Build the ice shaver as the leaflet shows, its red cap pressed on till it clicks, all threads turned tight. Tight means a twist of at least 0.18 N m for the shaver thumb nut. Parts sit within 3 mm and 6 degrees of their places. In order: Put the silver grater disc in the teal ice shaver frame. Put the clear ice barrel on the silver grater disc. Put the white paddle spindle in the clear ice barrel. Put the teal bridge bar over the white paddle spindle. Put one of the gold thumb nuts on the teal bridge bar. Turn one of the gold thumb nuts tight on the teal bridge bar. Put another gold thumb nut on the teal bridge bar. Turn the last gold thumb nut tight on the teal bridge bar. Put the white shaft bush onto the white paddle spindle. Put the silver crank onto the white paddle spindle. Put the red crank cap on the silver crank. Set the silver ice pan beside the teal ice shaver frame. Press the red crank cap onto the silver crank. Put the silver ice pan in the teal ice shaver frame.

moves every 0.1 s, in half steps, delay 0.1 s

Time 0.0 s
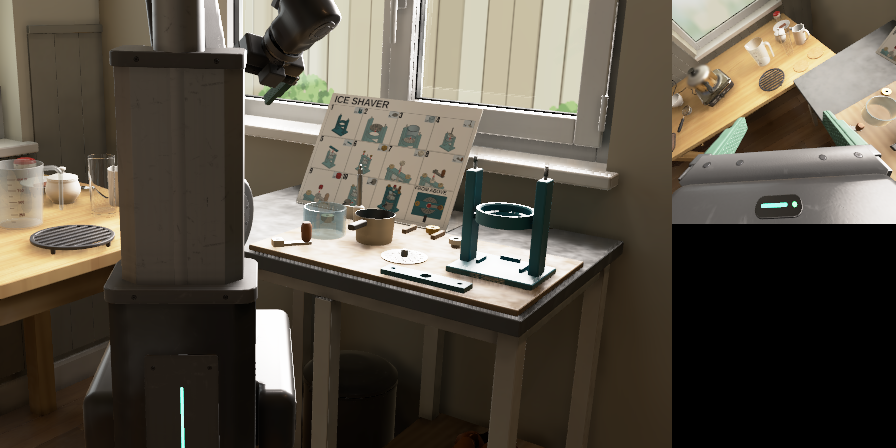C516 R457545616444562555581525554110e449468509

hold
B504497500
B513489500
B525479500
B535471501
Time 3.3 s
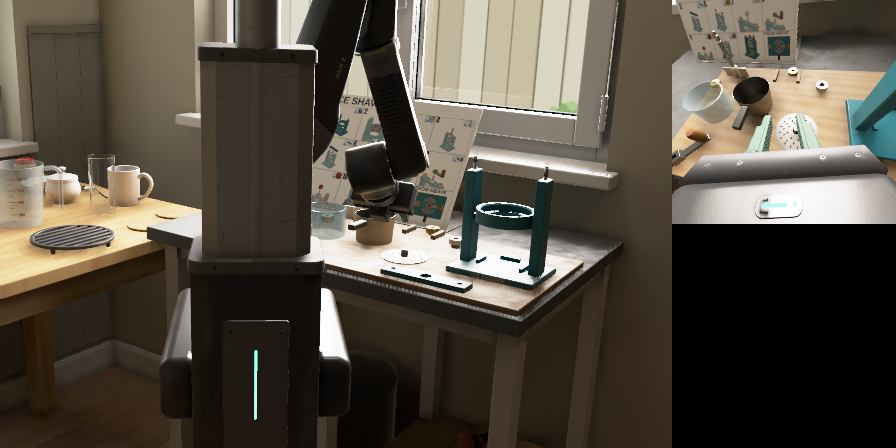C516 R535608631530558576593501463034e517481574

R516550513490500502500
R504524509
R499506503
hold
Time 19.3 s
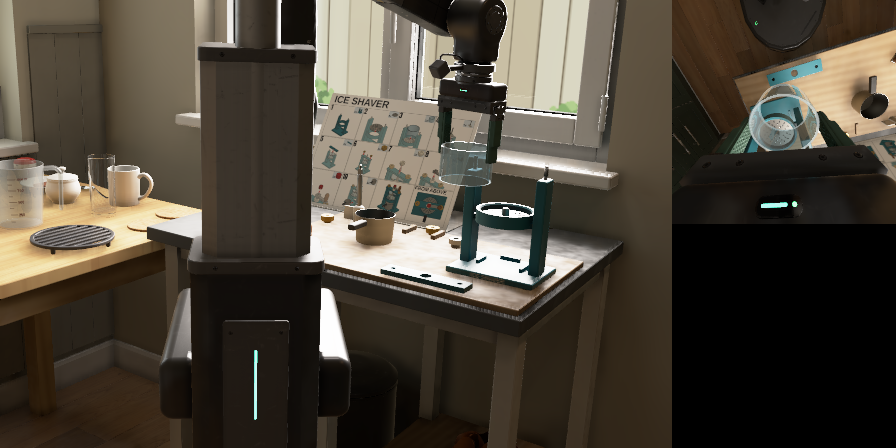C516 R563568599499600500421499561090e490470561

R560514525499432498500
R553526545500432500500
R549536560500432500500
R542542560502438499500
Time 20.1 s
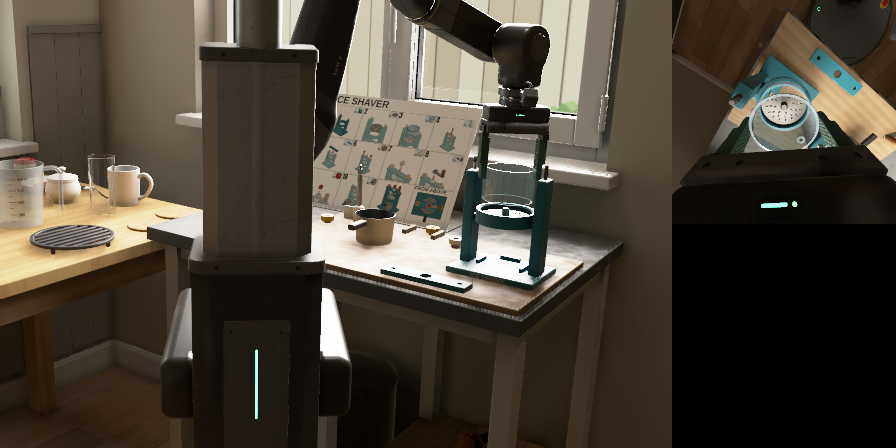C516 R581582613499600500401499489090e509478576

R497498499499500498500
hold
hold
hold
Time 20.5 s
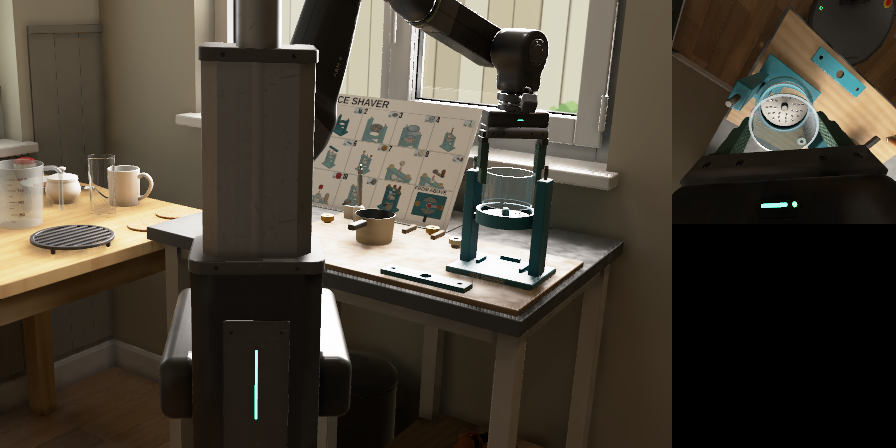C516 R581582613500600499401500489090e509478576

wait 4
R497500499
R496504502502500499500
R498506501
R497508499
R497510499
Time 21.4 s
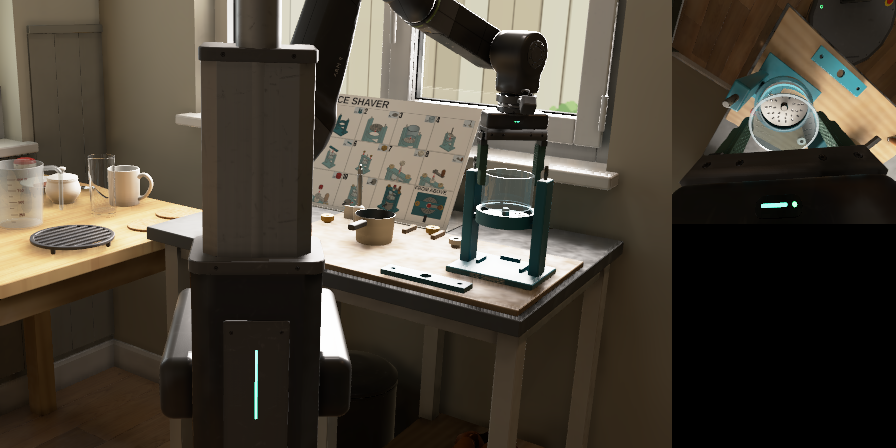C516 R581583613500600500401500489090e509478576

R497510499
R500508500
R499508498
R497510499
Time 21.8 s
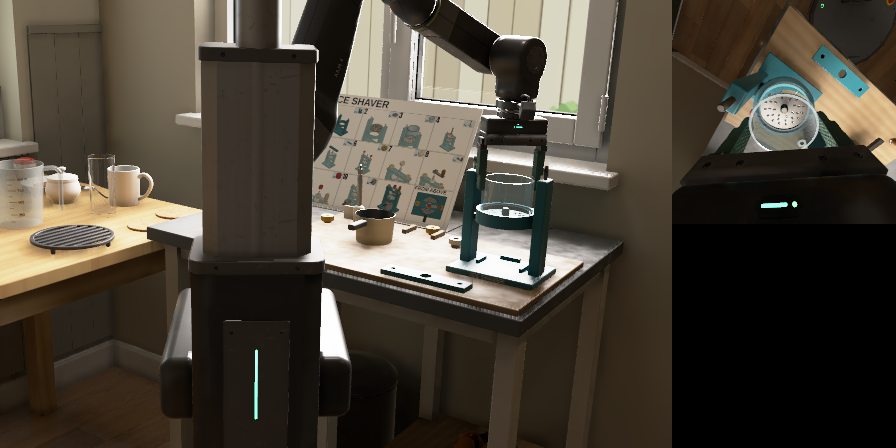C516 R581585613500600500401500489090e510479577

R497512499
R497510499
R497506499
hold
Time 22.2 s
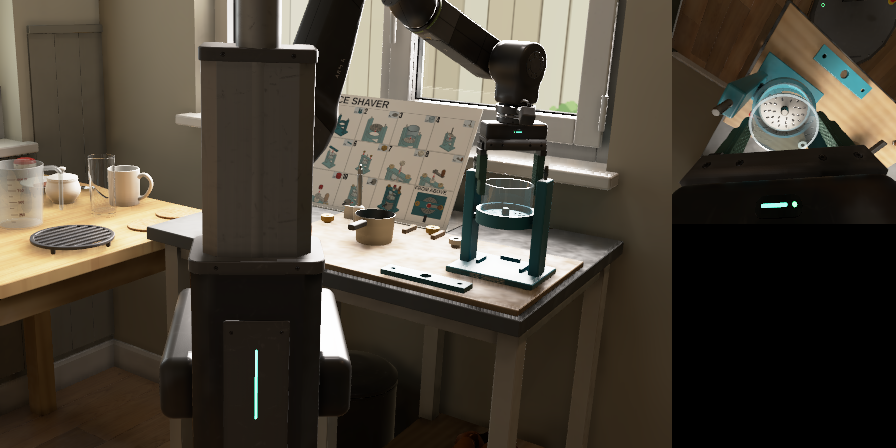C516 R581587613501600500401501489090e510479577

R497498499500500500500
hold
hold
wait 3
R498500501501500502513
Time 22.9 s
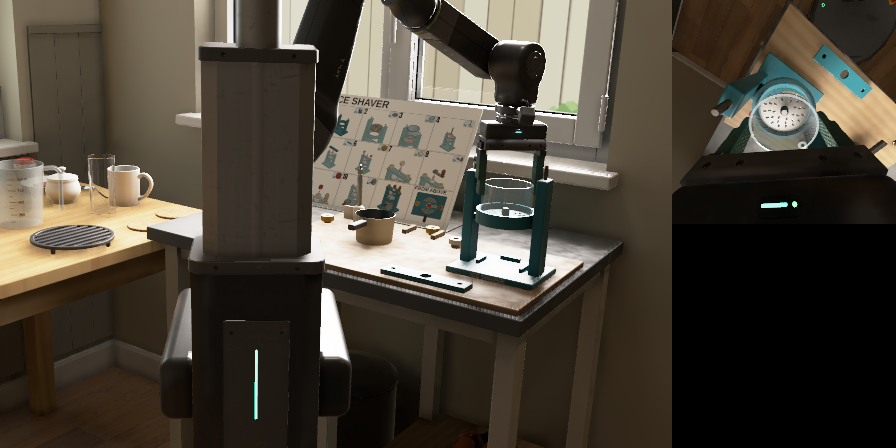C516 R581587613501600500401501489090e510479577

hold
hold
hold
R499498498
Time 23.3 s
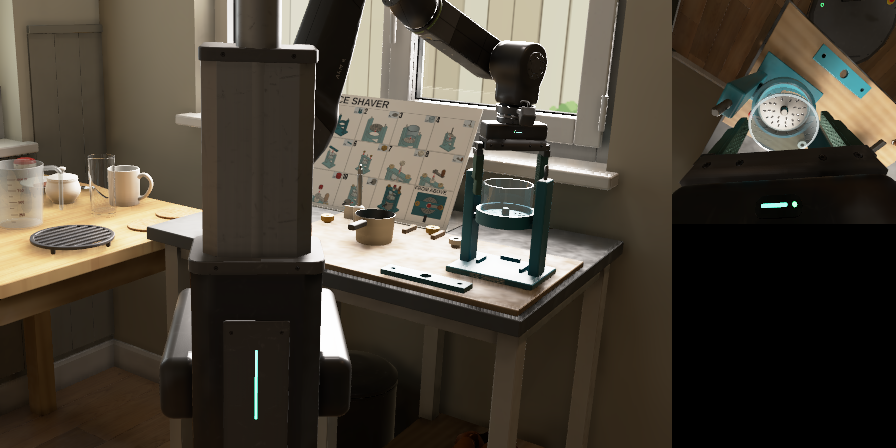C516 R581587613500600500401500489103e511479578

hold
hold
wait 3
R498474501504500494500
R494450502505498491500
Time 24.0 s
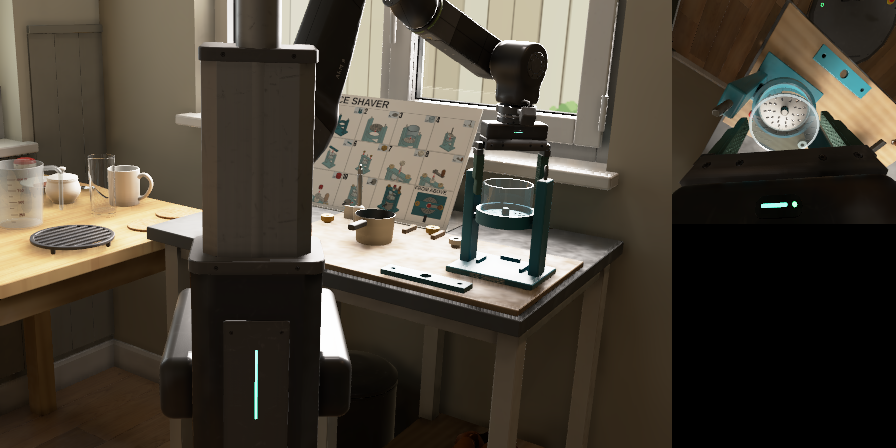C516 R581585613501600501401501489103e509478576

R472436510501488487500
R448438520495476483500
R425450527485466480500
R413468532479460481500
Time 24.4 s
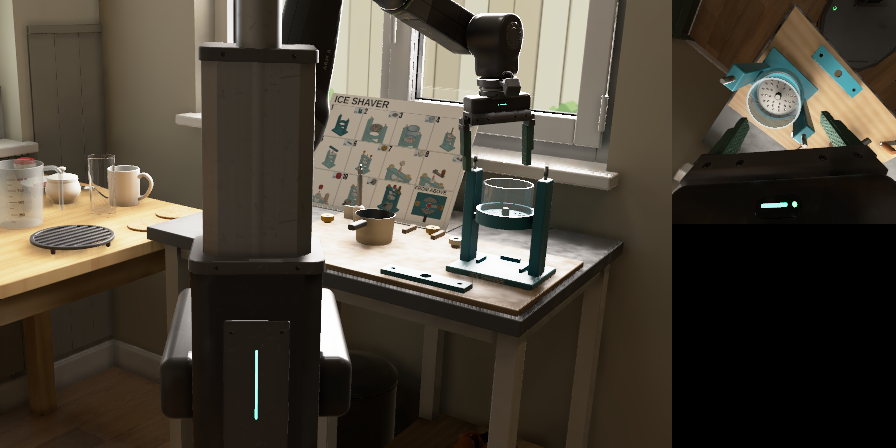C516 R571573617513599499404512473103e495473571

R414484542477456481500
R417492552477452481500
R422502563477452481500
R429510569479452481460
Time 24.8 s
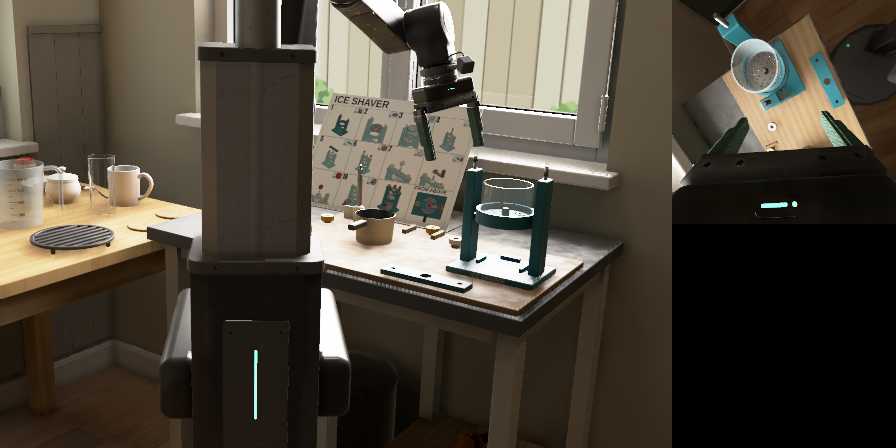C516 R553571628530595489422517440103e485471572

R436518574479454481460
R439522577479456481460
R442524580481456480500
R442524580483458479461
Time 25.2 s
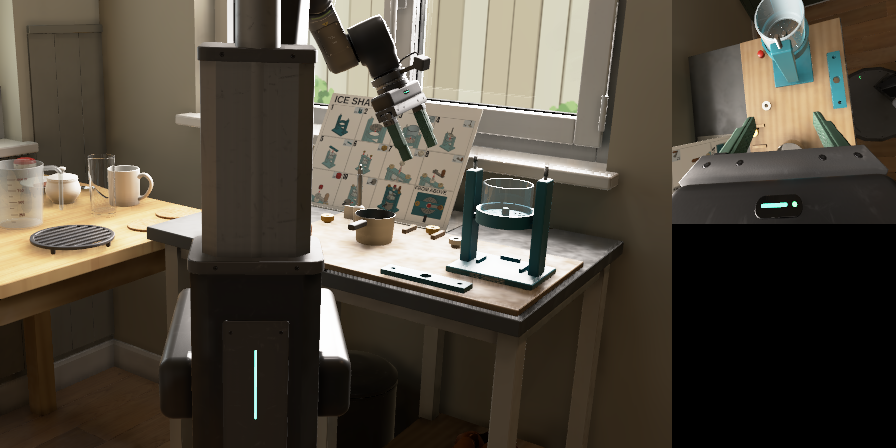C516 R540575644548587487449516415063e481474582

R442524580484458478500
R443526582486460478500
R445526581489462479500
R446524583489462479500
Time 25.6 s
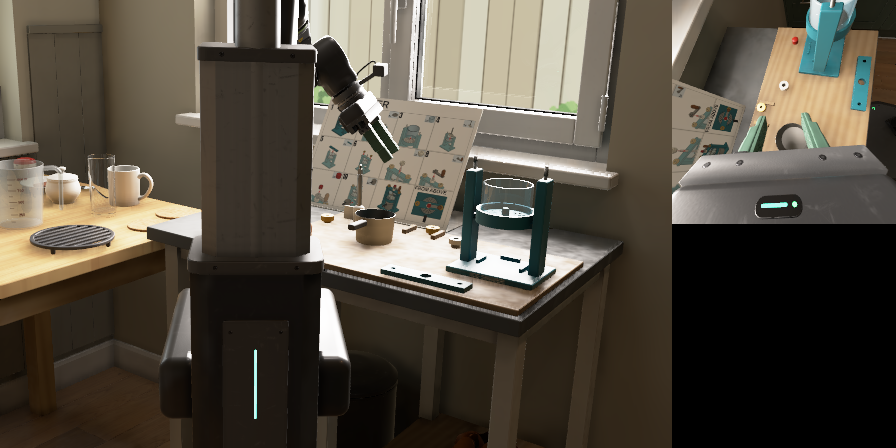C516 R529580660563578494475512404043e476478592

R444524584491462478500
R442524585493464479500
R442524585496466480500
R444526584496466480500
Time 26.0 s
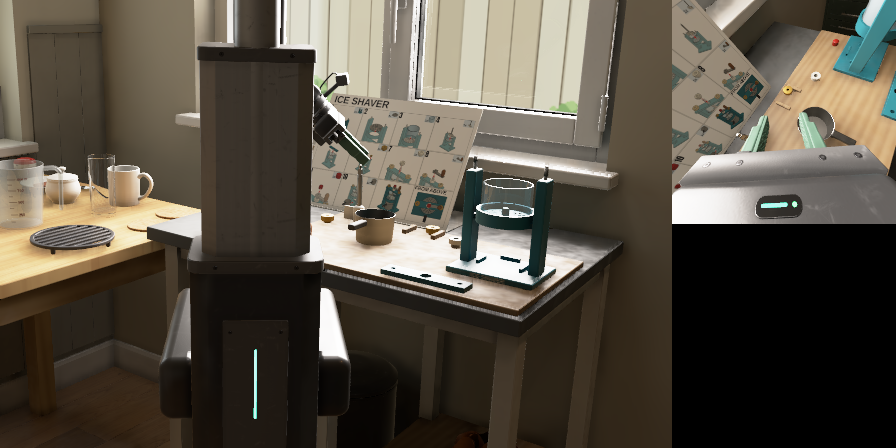C516 R517586679574567507503507400043e469485606

R454536582497470482500
R465544573498476484500
R489546546496486491500
R508538520496496495500
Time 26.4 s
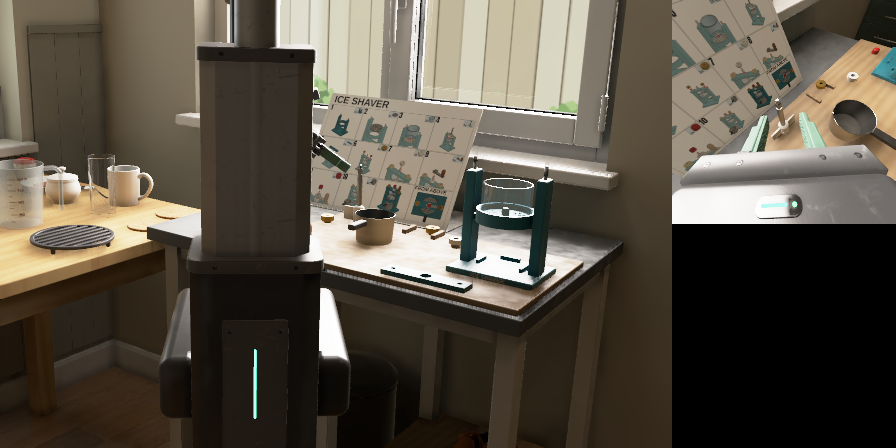C516 R507595696580557521524501403043e463497621

R514522503
hold
hold
hold
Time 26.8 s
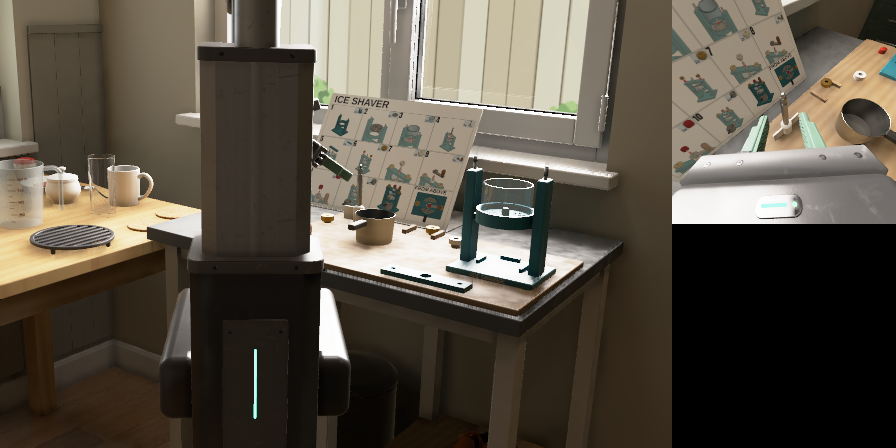C516 R509598696580556520524500403043e463499623

hold
hold
R502498499
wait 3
R518506501
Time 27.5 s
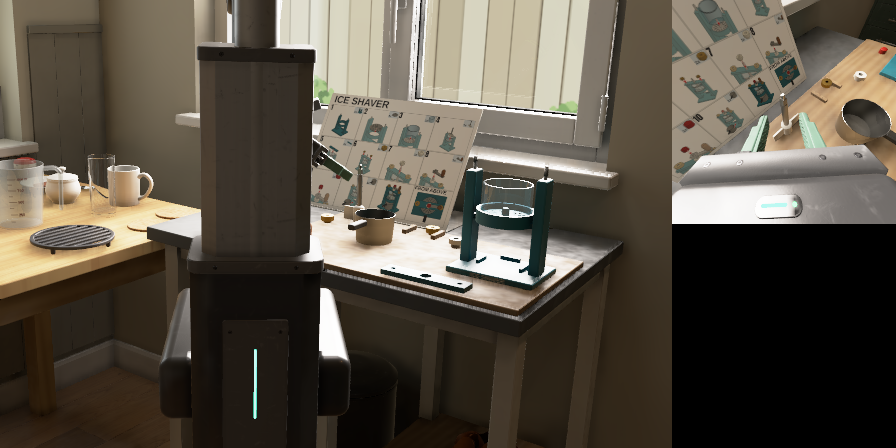C516 R509598697580556520524500403043e464499623

R534514503498500501500
R539518505
R532516504
R528516504
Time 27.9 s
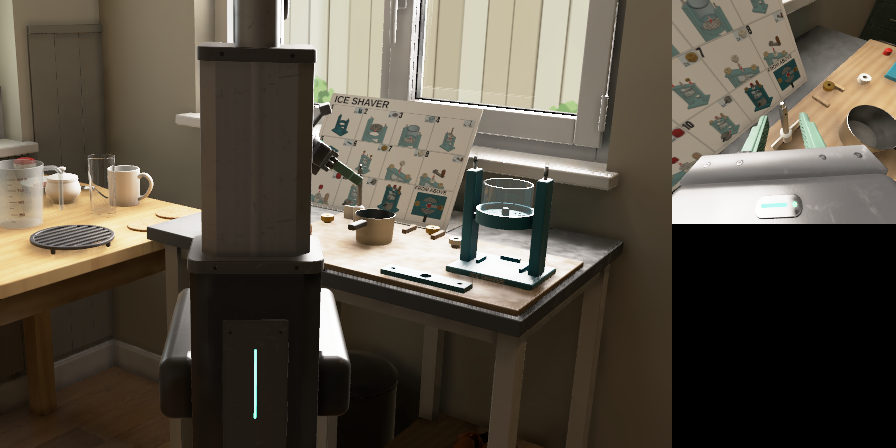C516 R516602698580557519524499403043e468502626

R523514503
R514506503
hold
hold
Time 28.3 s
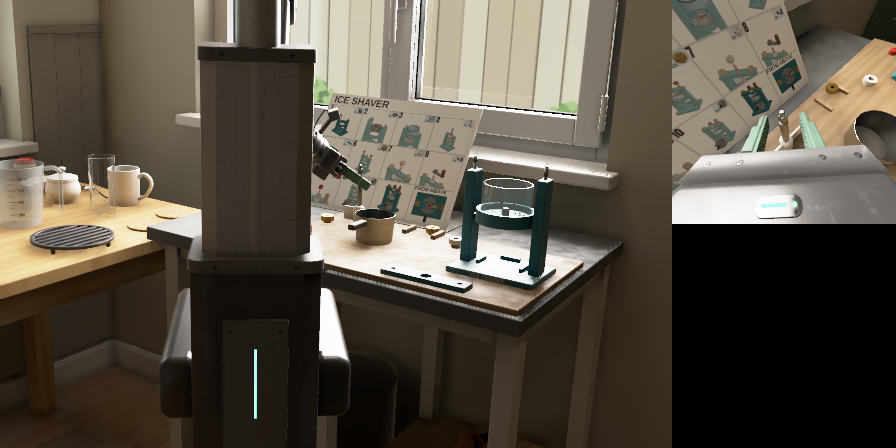C516 R520604699580557519524499403043e470503627

R499498498500500500460
R499500498500500500460
R499500498500500500460
R499498498500500500460
R501498497502500499480
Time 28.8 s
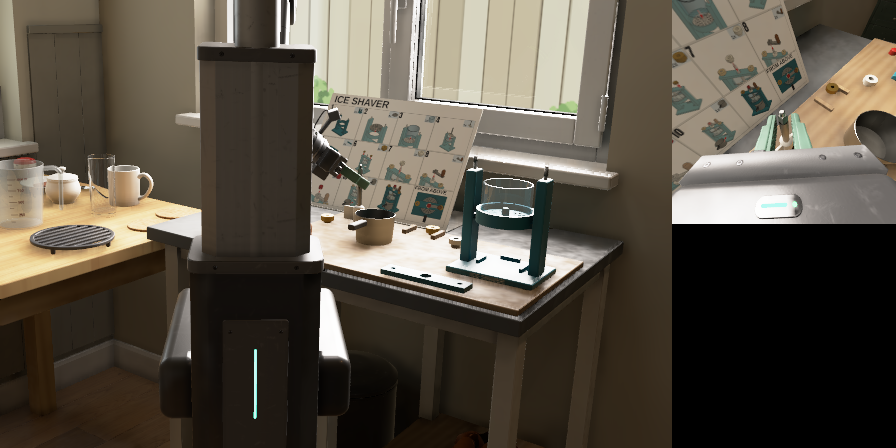C516 R519604699580557519524499403011e470503627

hold
hold
R499498498
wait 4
R499474498
R503448497
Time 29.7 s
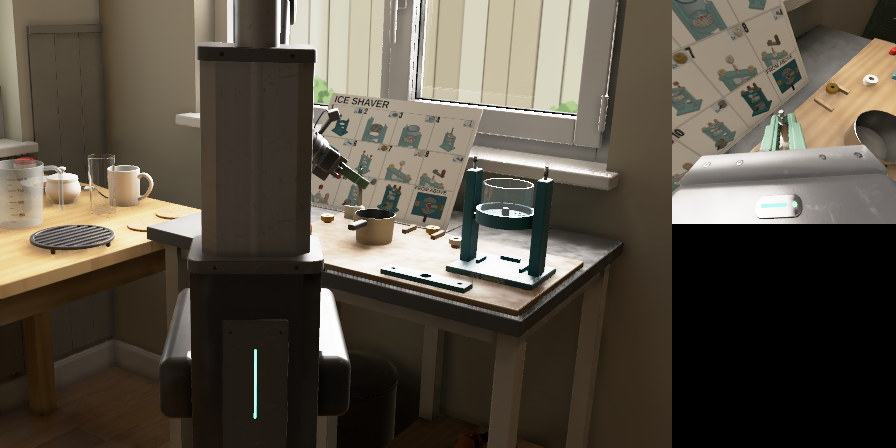C516 R520604699580556520524500403011e470502626

R519428483
R539424469
R555432455
R567442446500502500500
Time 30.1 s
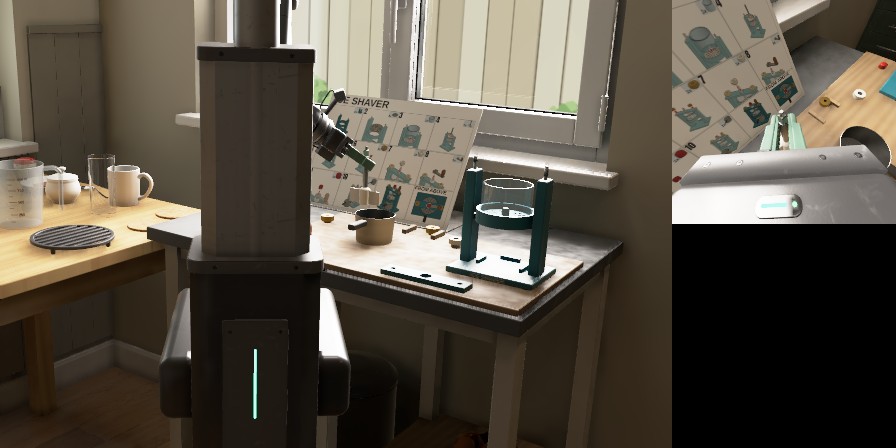C516 R525589695580557520524500403011e474492616

R571448442
R571450442
R571450442
R571450442
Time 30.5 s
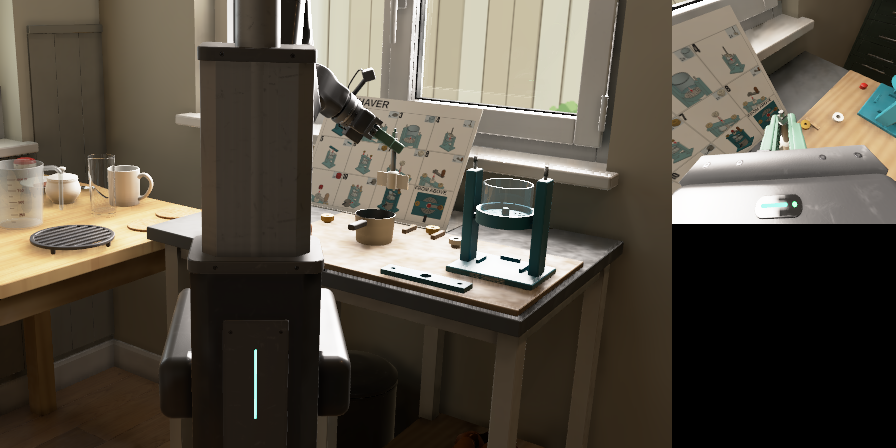C516 R541578683580557519524500403011e481484604

R567450437
R564450435
R560450432
R558450426500500500500
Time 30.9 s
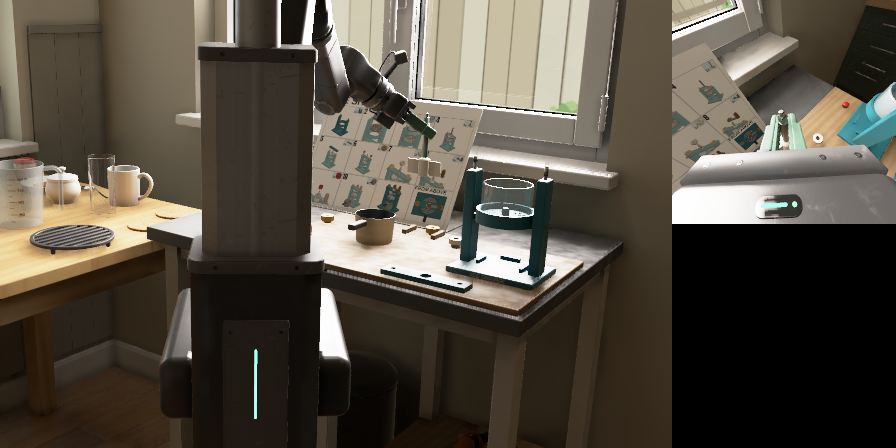C516 R555568670580557519524500403011e486477590

R552452422
R549452419
R545454416
R543456415
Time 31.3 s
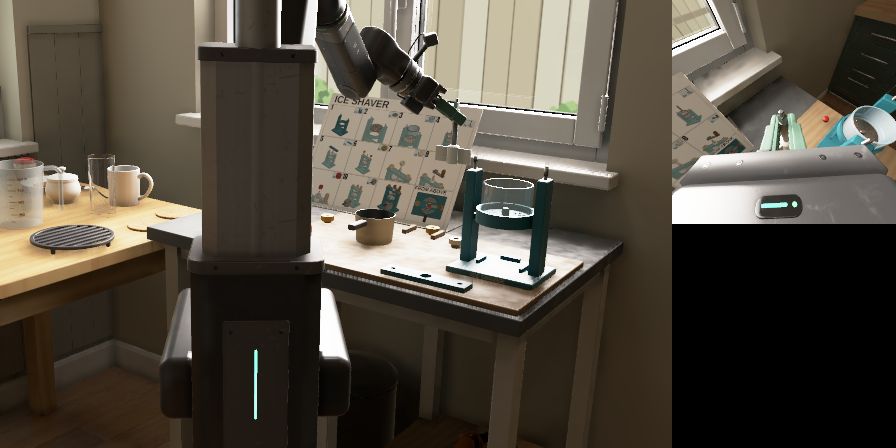C516 R566559656580557520524500403011e486473578

R538458413
R535458412
R534458410
R533462408
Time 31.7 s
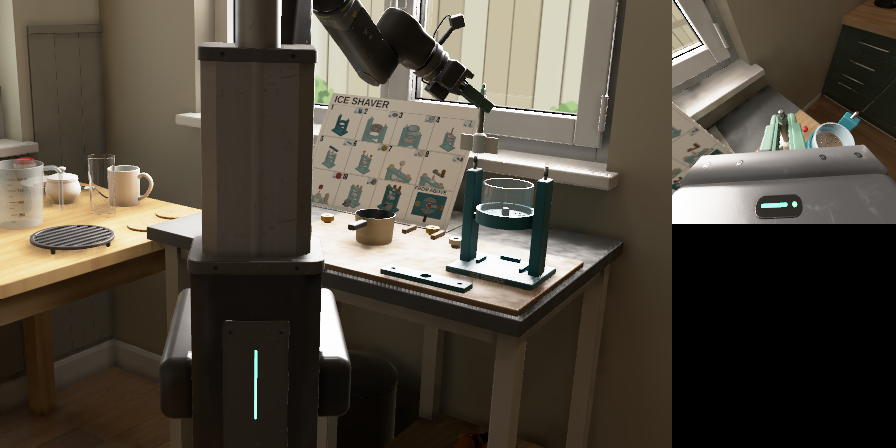C516 R576549635580557520524500403011e482469560

R533470408
R532486411
R523526436
R511568465
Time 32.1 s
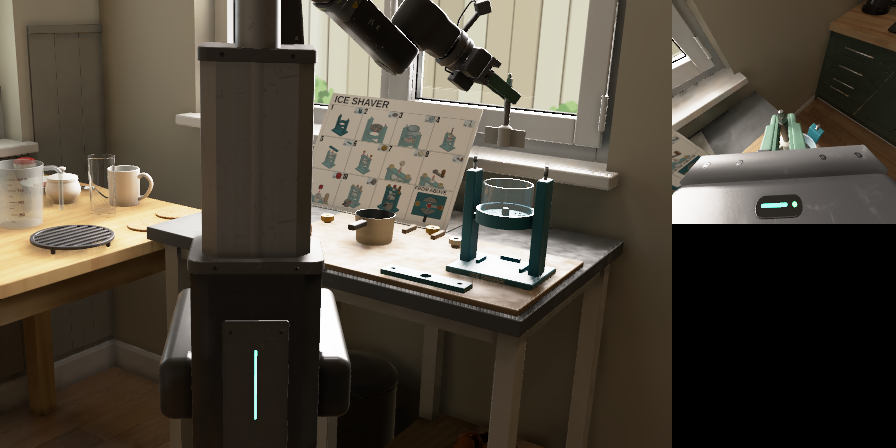C516 R583545616580557520524500403011e478468552

R502594490
R497600499
R496582500
R496556500501498502500
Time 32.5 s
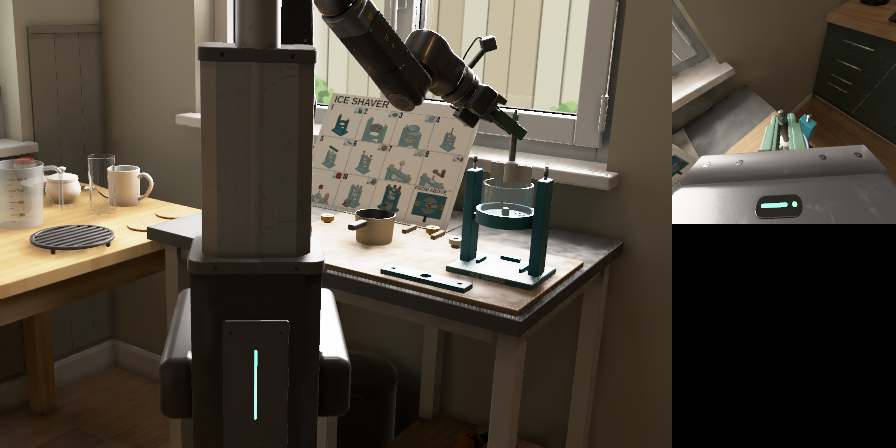C516 R584565613580557519523499403011e489469559

R496526500
hold
hold
R498498501
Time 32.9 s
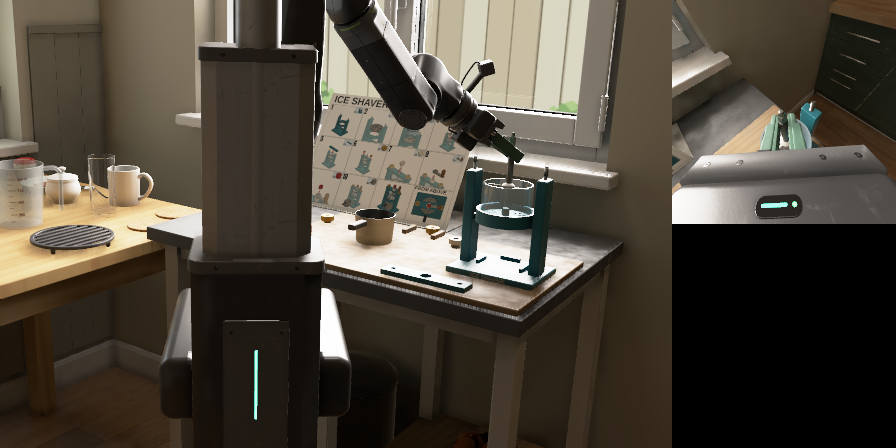C516 R584570613580557520524500403011e492470560

hold
hold
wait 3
R496500502
R496502502501498497500
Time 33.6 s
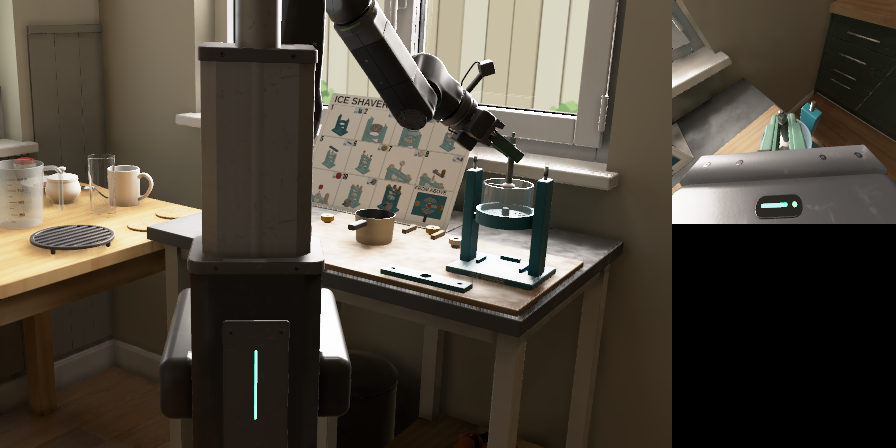C516 R584570614580557520524500403011e492470560

R496506502
R498508501
R498510501
R497510499
